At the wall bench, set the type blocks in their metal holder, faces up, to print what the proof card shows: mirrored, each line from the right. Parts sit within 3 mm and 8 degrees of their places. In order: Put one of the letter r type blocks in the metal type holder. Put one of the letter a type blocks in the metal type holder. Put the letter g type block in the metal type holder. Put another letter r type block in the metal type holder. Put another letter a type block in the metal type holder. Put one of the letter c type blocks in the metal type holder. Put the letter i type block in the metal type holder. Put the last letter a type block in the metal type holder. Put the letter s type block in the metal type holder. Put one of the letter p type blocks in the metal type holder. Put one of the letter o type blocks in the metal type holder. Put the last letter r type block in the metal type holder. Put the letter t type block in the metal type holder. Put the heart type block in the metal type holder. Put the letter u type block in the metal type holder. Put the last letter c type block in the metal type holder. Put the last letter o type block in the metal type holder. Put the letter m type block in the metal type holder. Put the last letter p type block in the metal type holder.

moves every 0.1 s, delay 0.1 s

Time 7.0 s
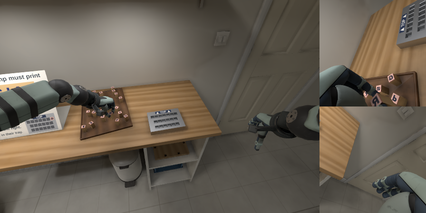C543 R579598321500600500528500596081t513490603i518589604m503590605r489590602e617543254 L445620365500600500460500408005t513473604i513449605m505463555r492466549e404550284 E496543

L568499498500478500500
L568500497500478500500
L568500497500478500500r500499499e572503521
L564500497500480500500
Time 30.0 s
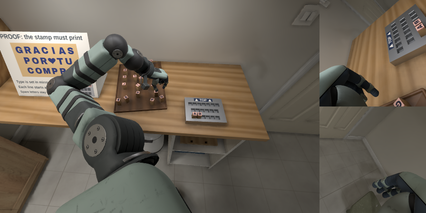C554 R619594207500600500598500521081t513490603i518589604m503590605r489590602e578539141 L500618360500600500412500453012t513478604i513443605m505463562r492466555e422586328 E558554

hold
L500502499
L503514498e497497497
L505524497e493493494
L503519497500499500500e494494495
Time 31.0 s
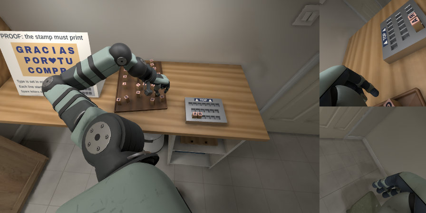C554 R619594207500600500598500521081t513490603i518589604m503590605r489590602e578539141 L501625359500600500412500452012t513478604i513443605m505463562r492466555e420584326 E558554

L500514504500500499500i500499500
L499515501
L499514499
L499512499
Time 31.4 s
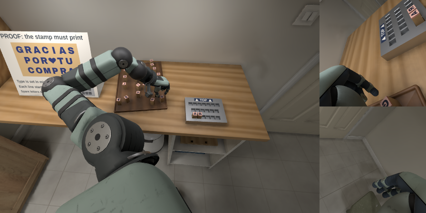C554 R619594207500600500598500521081t513490603i518589604m503590605r489590602e578539141 L502632360500600500412500452014t513480604i513442605m505463562r492466555e419585325 E558554

L499509499500500500500
L500506499
hold
L499500499
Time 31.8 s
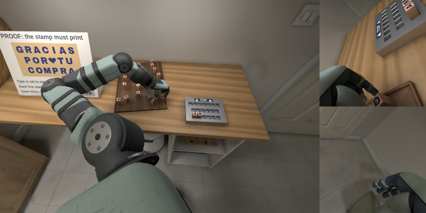C554 R619594207500600500598500521081t513490603i518589604m503590605r489590602e578539141 L502635361500600500412500452014t513480604i513442605m505463562r492466555e419586325 E558554

hold
hold
Lt500498500i500502500
Lt500495500i500505500
Lt500495500i500505500
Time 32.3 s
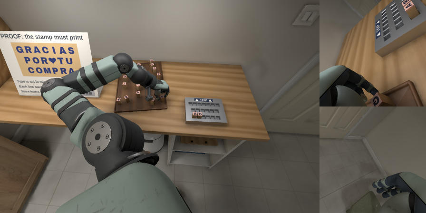C554 R619594207500600500598500521081t513490603i518589604m503590605r489590602e578539141 L502635361500600500412500452014t513480604i513442605m505463562r492466555e419586325 E558554

Lt500495500i500506500
Lt500496500i501506500
Lt500496500i501506500
Lt500496498i501505498
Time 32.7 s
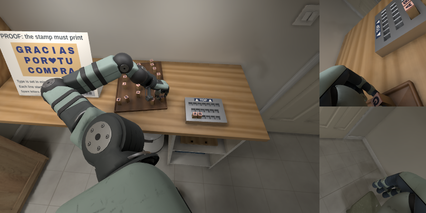C554 R619594207500600500598500521081t513490603i518589604m503590605r489590602e578539141 L502635361500600500412500452007t513475605i513448606m505463562r492466555e419586325 E558554

Lt501490497i501510496m500500498r500500498
L500498499t501485495i502514494m500500497
L500491499i502513495r500500497
L500481499m500500497
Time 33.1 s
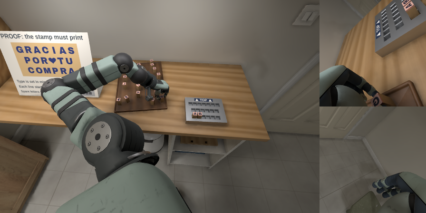C554 R619594207500600500598500521081t513490603i518589604m503590605r489590602e578539141 L502635360500600500412500452005t513474604i513450605m505463560r492466554e419585325 E558554

L499471499t502485495r500500498
L501466499m500500497r500500498e506489509
L509468497500498500500e511482515
L521474495500495500500m500500497r500500498
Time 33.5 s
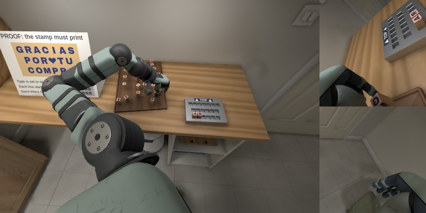C554 R619594207500600500598500521081t513490603i518589604m503590605r489590602e578539141 L502623361501600500412500452005t513474604i513449605m505463557r492466551e421581328 E558554

L535481497500492500500
L548487501500490500500m500500498r500500498
L557494508500489500500m500500498r500499498
L561498514500487500500
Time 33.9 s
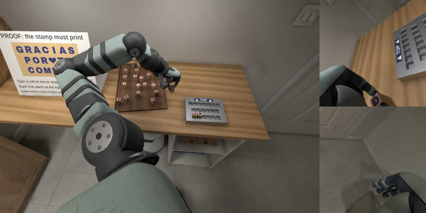C554 R619594207500600500598500521081t513490603i518589604m503590605r489590602e578539141 L519616361500600500419500442005t513473604i513449605m505463555r492466549e438572343 E558554

L562499515500484500500
L561499511500480500500e576469519
L556499501500476500500t502486496m500499499r500499499e579465509
L550498492501472500500e581459497
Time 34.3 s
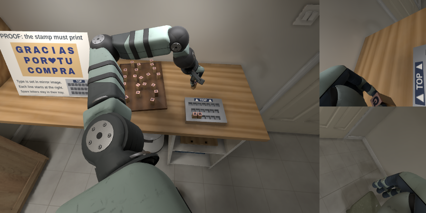C554 R619594207500600500598500521081t513490603i518589604m503590605r489590602e578539140 L541616366499600499432499426005t513473604i513449605m505463553r492465548e461563351 E558554

L543499482501471500500e582457484
L537498476501471499500e579461473
L530498474501473499500e570469467
L523499475501476500500e559476464
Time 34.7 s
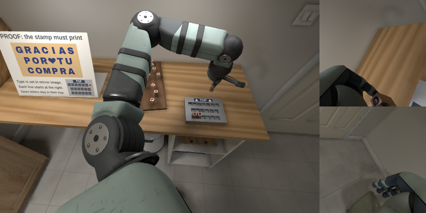C554 R618594207500600500598500521081t513490603i518589604m503590605r489590602e577539141 L560616361499600499467499406005t513473604i513449605m505462553r492464547e493546346 E558554

L516505481500483500500e543486470
L510510487500489499500e529494478
L504508494500494499500
hold
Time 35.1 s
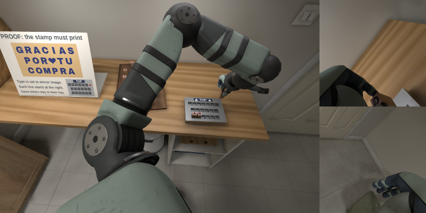C554 R618594207500600500598500521081t513490603i518589604m503590605r489590602e577539141 L568618353500600500493500400005t513473604i513449605m505462553r492464547e512539334 E558554

L498500500
hold
hold
hold
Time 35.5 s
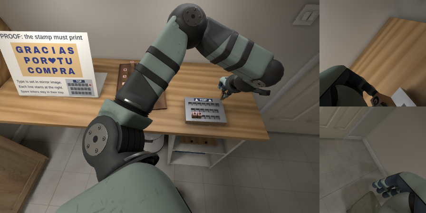C554 R618594207500600500598500521081t513490603i518589604m503590605r489590602e577539141 L568619352500600500495500400005t513473604i513449605m505462553r492464547e513539333 E558554

hold
L499500501
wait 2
L498499500
hold
L498502499
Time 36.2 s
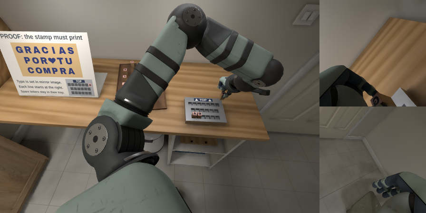C554 R618594207500600500598500521081t513490603i518589604m503590605r489590602e577539141 L568619352500600500495500400005t513473604i513449605m505462553r492464547e513539333 E558554

L497508498500499501500e505499496
L496516499e508498493
L497522499e510501493
L498523500e509504495
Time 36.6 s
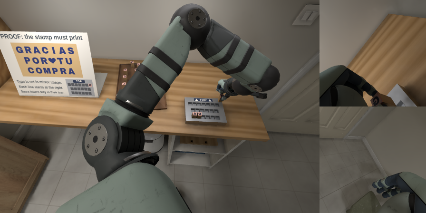C554 R618594207500600500598500521081t513490603i518589604m503590605r489590602e577539141 L567623352499600500496500400005t513473604i513449605m505462553r492464547e515539332 E558554

L499518500e508504496
L499513500e506503497
L499510500e505502497
L498508500e504502497
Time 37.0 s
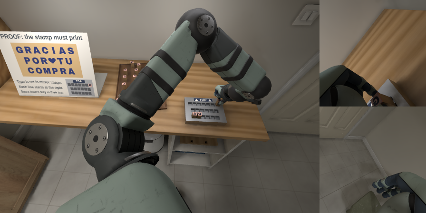C554 R618594207500600500598500521081t513490603i518589604m503590605r489590602e577539141 L567631352499600500496500400005t513473604i513449605m505462553r492464547e518540330 E558554

L499505500
L499503500
hold
hold
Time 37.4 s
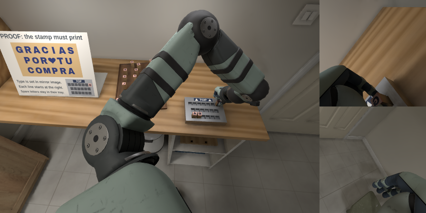C554 R618594207500600500598500521081t513490603i518589604m503590605r489590602e577539141 L567633352499600500496500400005t513473604i513449605m505462553r492464547e520541329 E558554

hold
Lt501493498i501507498
Lt499500500i500501500
Lt500501500i500499500
hold
Lt500501500i500499500
Li500499500
Lt500503500i500497500
hold
Lm500500502r500501502
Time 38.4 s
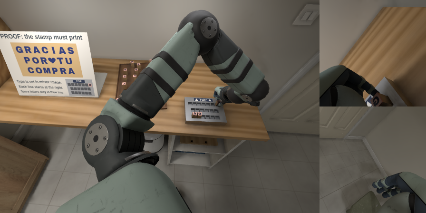C554 R618594207500600500598500521081t513490603i518589604m503590605r489590602e577539141 L567633352499600500496500400010t513477605i513446605m505462553r492464547e520541329 E558554

Lm500501505r500501504
L499496500i500499500m500502506r500501504
L498490500m500501503r500501505
L498483500m500500502r500501504
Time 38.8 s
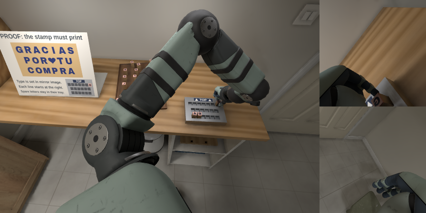C554 R618594207500600500598500521081t513490603i518589604m503590605r489590602e577539141 L567631352499600500496500400012t513478605i513443606m506464558r492465552e519540329 E558554

L498477500m500500502r500501504
L494477502500498500500e493482494
L486481507499493499500m500500502e492481493
L474488514499487500500m500500502e491484495
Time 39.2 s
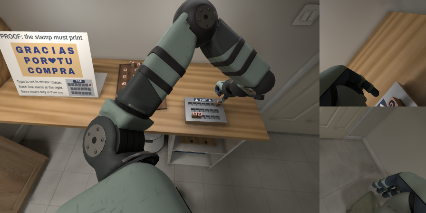C554 R618594207500600500598500521081t513490603i518589604m503590605r489590602e577539141 L565623353499600500500500400012t513478605i513443606m506464560r492466555e516533327 E558554

L462495523500480500500e489488498
L452499530500475500500m500500502e487492504
L445500536500472500500e484495508
L442499539500470500500e483498510
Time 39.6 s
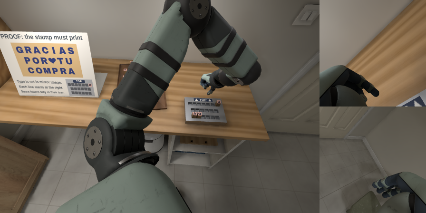C554 R618594207500600500598500521081t513490603i518589604m503590605r489590602e577539141 L550622363500600499528499404012t513478605i513443606m506464562r492466556e511530328 E558554

L441499539500469500500
L442500539500469500500
L442501539500469500500e486507513
L442501538501470500500e489508512
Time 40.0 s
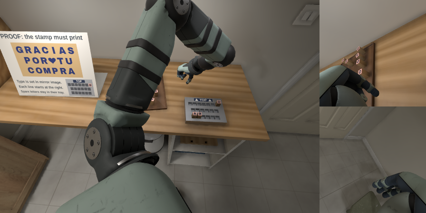C554 R618594207500600500598500521081t513490603i518589604m503590605r489590602e577539141 L526622379500600499567499426012t513478605i513443606m506464562r492466556e503530333 E558554

L442500537501470500500e489512514
L441502536500469500500e493516514
L441503535500469500500
L441503533500469500500
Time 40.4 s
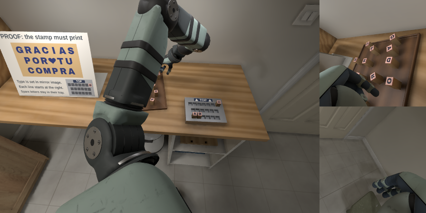C554 R618594207500600500598500521081t513490603i518589604m503590605r489590602e577539141 L501623394501600499593499462012t513478605i513443606m506464562r492466556e498534339 E558554

L440504531500469500500
L443506528501471500500e504542517
L449507524501473500500e506551516
L461508519501479500500e503551513
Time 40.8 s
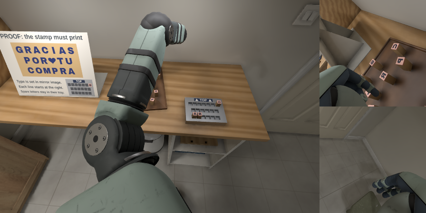C554 R618594207500600500598500521081t513490603i518589604m503590605r489590602e578539140 L475625407501600500599499510012t513478605i513443606m506464562r492466556e497554347 E558554

L472511513501486500500e498542510
L484510506500492500500
L493504501500496500500
hold
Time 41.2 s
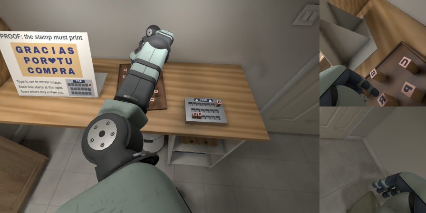C554 R618594207500600500598500521081t513490603i518589604m503590605r489590602e578539140 L467629411500600500597500525012t513478605i513443606m506464562r492466556e496566350 E558554

hold
hold
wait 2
L500499498
hold
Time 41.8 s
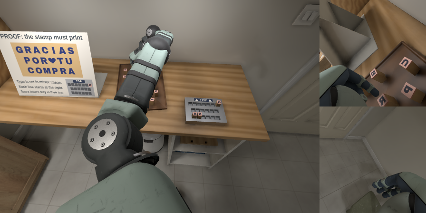C554 R618594207500600500598500521081t513490603i518589604m503590605r489590602e578539140 L467629411500600500597500525012t513478605i513443606m506464562r492466556e496566350 E558554

hold
hold
L495501496t500502500i500498500
L491503493
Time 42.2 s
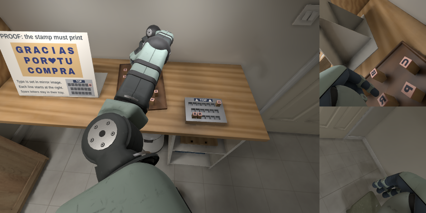C554 R618594207500600500598500521081t513490603i518589604m503590605r489590602e578539140 L467629411500600500597500525012t513478605i513443606m506464562r492466556e496566350 E558554

L493508494t500501500
L497511497
L499512499
L500509499
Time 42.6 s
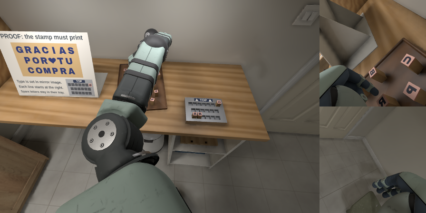C554 R618594207500600500598500521081t513490603i518589604m503590605r489590602e578539141 L465633410500600500597500525015t513480605i513441606m506464562r492466556e494565350 E558554

L500505499
L499501499500501500500
L499499498
L499499498500500500500
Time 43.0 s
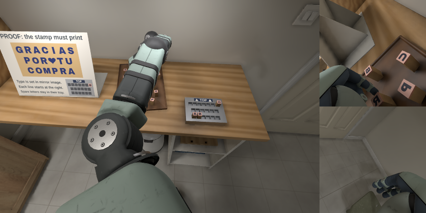C554 R618594207500600500598500521081t513490603i518589604m503590605r489590602e578539140 L465635410500600500597500524014t513480605i513441606m506464562r492466556e494566350 E558554

Lt500497500i500502500
L500499499t500494500i500505500
Li500505500
Lt500495500i500506500
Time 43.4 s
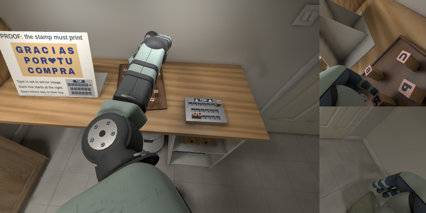C554 R618594207500600500598500521081t513490603i518589604m503590605r489590602e578539140 L465635410500600500597500524008t513475605i513445606m506464562r492466556e494567350 E558554

Lt500495500i500506500
Lt500499500i500503500
Lt501494498i501506498r500500499
Lt501489496i502511496m500500498r500500498
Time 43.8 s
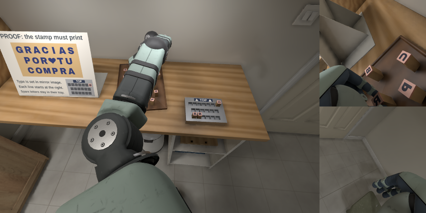C554 R618594207500600500598500521081t513490603i518589604m503590605r489590602e578539140 L465635410500600500597500524006t513474605i513448606m506464562r492466555e494567350 E558554

L499498499t501485495i502514495m500500497r500500497
L499490499
L500481498t501485495i502514495m500500497r500500498
L500471498m500500497r500500498
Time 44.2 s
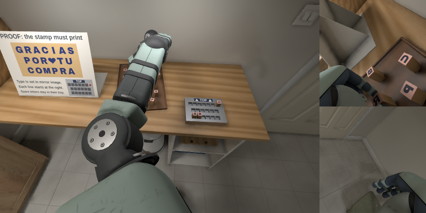C554 R618594207500600500598500521081t513490603i518589604m503590605r489590602e578539140 L465632410500600500597500524004t512473604i513449605m506464560r492466553e494566350 E558554

L501466497500501500500r500500498
L508469495500505500500m500500497r500500498
L517477491500510500500
L529486485500517501500m500500497r500500498
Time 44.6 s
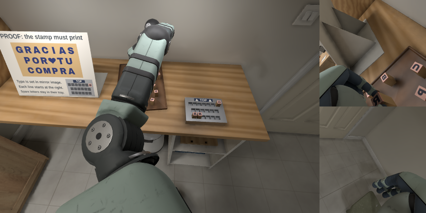C554 R618594207500600500598500521081t513490603i518589604m503590605r489590602e578539140 L468620408500600500599500517004t512473604i513449605m506463556r492466550e496554348 E558554

L541493479500523501500e502453482
L550497474500527500500e502455479
L555498470500530500500m500499499r500499499
L557499467500531500500
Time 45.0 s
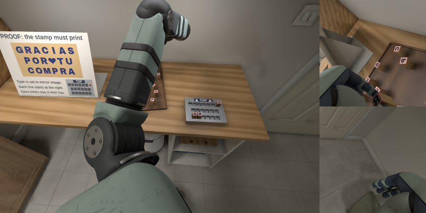C554 R618594207500600500598500521081t513490603i518589604m503590605r489590602e578539141 L485618400500600500599500485004t512473604i513449605m506463554r492466549e496539342 E558554

L557499465500531500500
L557499464500530500500
L556499463500530500500m500500499r500499499
L556500463499530500500
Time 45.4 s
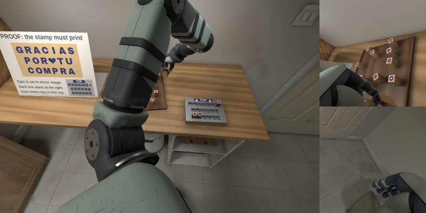C554 R618594207500600500598500521081t513490603i518589604m503590605r489590602e578539141 L510618386499600501582501443005t512473604i513449605m506462553r492465548e499528333 E558554

L555500462499530499500
L555500462500530499500
L555500462500531500500
L554501462500531500500
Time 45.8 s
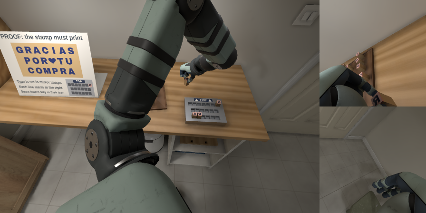C554 R618594207500600500598500521081t513490603i518589604m503590605r489590602e577539141 L533618371500600501550500414005t512473604i513449605m506462552r492464547e506522324 E558554

L552501462499530500500
L547500466499527500500
L540501472500524500500
L529506480500518499500
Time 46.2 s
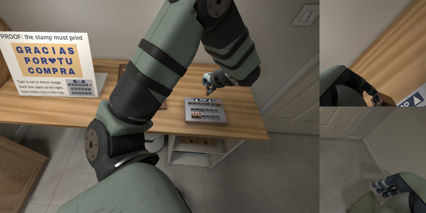C554 R618594207500600500598500521081t513490603i518589604m503590605r489590602e577539141 L557618355499600500507500400005t512473604i513449605m506462552r492464547e515521314 E558554

L519511487500512499500
L509508494
L502503498
hold
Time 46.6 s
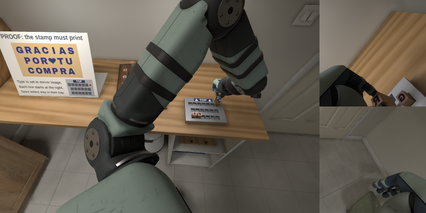C554 R618594207500600500598500521081t513490603i518589604m503590605r489590602e577539141 L562621352500600500496500400005t512473604i513449605m506462552r492464547e518522313 E558554

L497499500500501500500
hold
hold
L499500501
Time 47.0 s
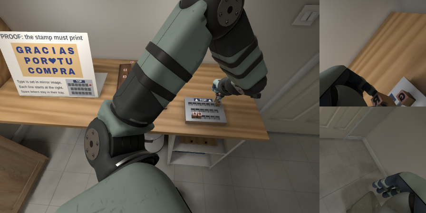C554 R618594207500600500598500521081t513490603i518589604m503590605r489590602e577539141 L562621352500600500495500400005t512473604i513449605m506462552r492464547e518522313 E558554

hold
L498502501500499499500
L498506501501498499500
L498512502502498499500
L498517501
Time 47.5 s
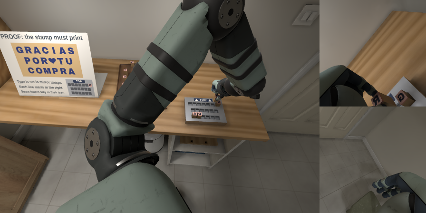C554 R618594207500600500598500521081t513490603i518589604m503590605r489590602e577539141 L562623352501600501497501400005t512473604i513449605m506462552r492464547e519523313 E558554

L498518500
L499515500
L499511501
L498508500
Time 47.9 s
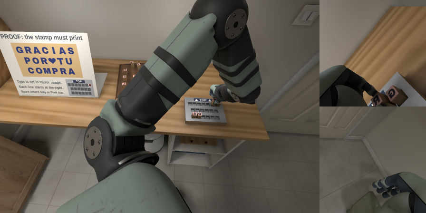C554 R618594207500600500598500521081t513490603i518589604m503590605r489590602e577539141 L562630352501600502497502400005t512473604i513449605m506462552r492464547e522527314 E558554

L498507500
L499506500
hold
L499501500
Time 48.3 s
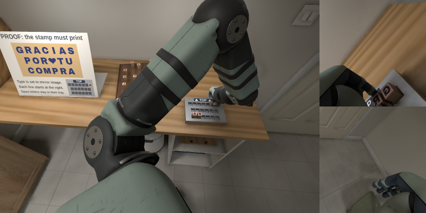C554 R618594207500600500598500521081t513490603i518589604m503590605r489590602e577539141 L562633352501600502497502400005t512473604i513449605m506462552r492464547e524530315 E558554

hold
hold
hold
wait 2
L498501502
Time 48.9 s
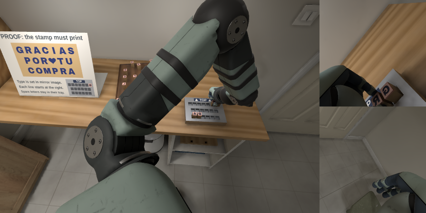C554 R618594207500600500598500521081t513490603i518589604m503590605r489590602e577539141 L562633352501600502497502400005t512473604i513449605m506462552r492464547e524530315 E558554

hold
Lt503486496r500499500
hold
hold
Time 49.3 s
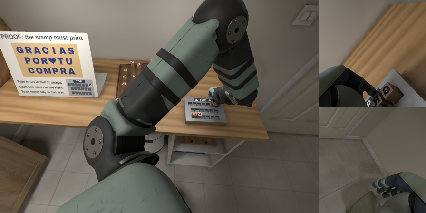C554 R618594207500600500598500521081t513490603i518589604m503590605r489590602e577539141 L562633353501600502497502400005t513473604i513449605m506462552r492464547e524530315 E558554

Lt501492498i501507498
Lt500499500i500499500r500501500
Lt499500500
Li500499500
Lt500500499i500499500
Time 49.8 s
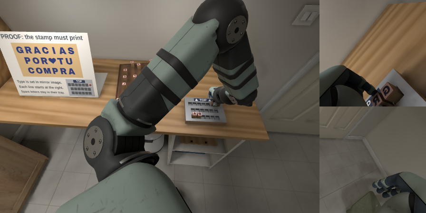C554 R618594207500600500598500521081t513490603i518589604m503590605r489590602e577539141 L562633353501600502497502400007t512475605i513448605m506462552r492464547e524530315 E558554

Lt500501499i500499500
Lt500503500i499496500
Lt500503500
Li500498500m500500502r500500501
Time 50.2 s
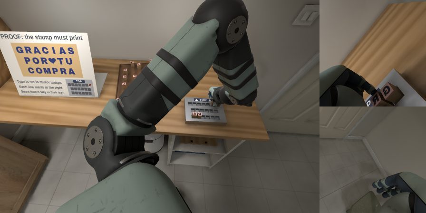C554 R618594207500600500598500521081t513490603i518589604m503590605r489590602e577539141 L562633353501600502497502400011t512477604i512444605m506462552r492465547e524530315 E558554

Li500499500m500501505r500501504
L499496500m500501507
L499490500r500501505
L499483500r500501505
